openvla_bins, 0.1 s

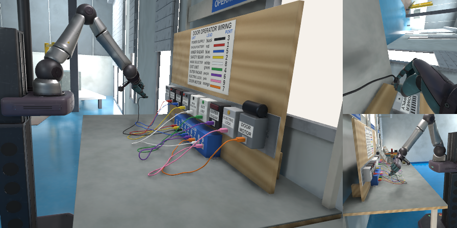R -170 -114 1541, 59 63 51, -50 -20 84, 4, tips 15 32 124, 17 57 125, 7 45 62, -10 43 56, -22 41 51. Base. Camera 392, 6 -98 -21

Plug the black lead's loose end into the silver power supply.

145 124 135 128 136 130 0 128 128 128 128 128 128 128 128 128 128 128 128 128 128 128 128 128 128
